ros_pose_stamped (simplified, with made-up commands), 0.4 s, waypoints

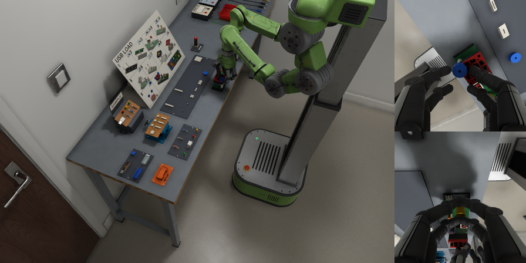R 387 -74 904, 1 36 -93, -100 1 -1, 0, tips 18 -7 146, 18 6 146, -18 5 145, -18 -8 145. L 366 57 932, 0 0 -100, 81 -59 0, 30, tips 19 22 147, 18 -24 147, -18 -20 146, -18 21 146. Base. Camera 87 1127 1997, 22 -54 -81, -93 -37 -1
right_pose: {position: {x: 0.3871, y: -0.0737, z: 0.9036}, orientation: {x: -0.694, y: 0.697, z: 0.124, w: 0.131}}
right_gripper: {position: 0.0000}
right_thumb: {thumb_x: 0.0185, thumb_y: -0.0072, thumb_z: 0.1459}
right_index: {index_x: 0.0184, index_y: 0.0058, index_z: 0.1462}
right_middle: {middle_x: -0.0184, middle_y: 0.0053, middle_z: 0.1447}
right_ring: {ring_x: -0.0184, ring_y: -0.0077, ring_z: 0.1448}
left_pose: {position: {x: 0.3659, y: 0.0570, z: 0.9317}, orientation: {x: 0.891, y: 0.454, z: -0.001, w: 0.000}}
left_gripper: {position: 0.0300}
left_thumb: {thumb_x: 0.0189, thumb_y: 0.0224, thumb_z: 0.1471}
left_index: {index_x: 0.0184, index_y: -0.0236, index_z: 0.1469}
left_middle: {middle_x: -0.0184, middle_y: -0.0203, middle_z: 0.1459}
left_ring: {ring_x: -0.0184, ring_y: 0.0208, ring_z: 0.1458}
base: {forward: 0.0000, left: 0.0000, turn_left: 0.000}

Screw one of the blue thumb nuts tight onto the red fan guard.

right_pose: {position: {x: 0.3855, y: -0.0744, z: 0.8958}, orientation: {x: -0.695, y: 0.698, z: 0.123, w: 0.123}}
right_thumb: {thumb_x: 0.0185, thumb_y: -0.0045, thumb_z: 0.1448}
right_index: {index_x: 0.0184, index_y: 0.0030, index_z: 0.1452}
right_middle: {middle_x: -0.0184, middle_y: 0.0019, middle_z: 0.1444}
right_ring: {ring_x: -0.0184, ring_y: -0.0044, ring_z: 0.1444}
left_pose: {position: {x: 0.3833, y: 0.0550, z: 0.9313}, orientation: {x: 0.563, y: 0.827, z: 0.000, w: -0.001}}
left_gripper: {position: 0.0297}
left_thumb: {thumb_x: 0.0179, thumb_y: 0.0226, thumb_z: 0.1470}
left_index: {index_x: 0.0184, index_y: -0.0233, index_z: 0.1470}
left_middle: {middle_x: -0.0184, middle_y: -0.0225, middle_z: 0.1464}
left_ring: {ring_x: -0.0184, ring_y: 0.0228, ring_z: 0.1469}
base: {forward: 0.0001, left: 0.0000, turn_left: 0.000}
